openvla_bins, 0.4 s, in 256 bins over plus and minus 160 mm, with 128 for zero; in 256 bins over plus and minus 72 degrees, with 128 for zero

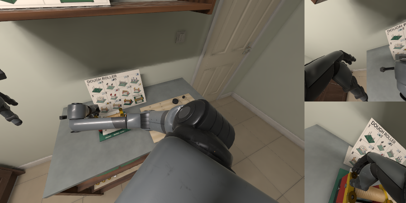R -388 104 694, 0 68 73, -15 -72 68, 23, tips 15 27 124, 25 66 125, 6 67 125, -14 43 56. L -476 38 348, 0 68 73, 80 44 -41, 96, tips 17 13 122, 29 -106 123, 6 -107 125, -18 -107 121. Base. Head -53 47. Camera 711, 0 -68 -73

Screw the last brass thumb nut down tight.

129 129 127 129 106 106 78 130 127 128 128 130 128 128 128 127 128 126 135 128 128 128 128 128 128 255 128 128 128 128 128 128 128 128 128 128 128 128 128 128 128 128 128
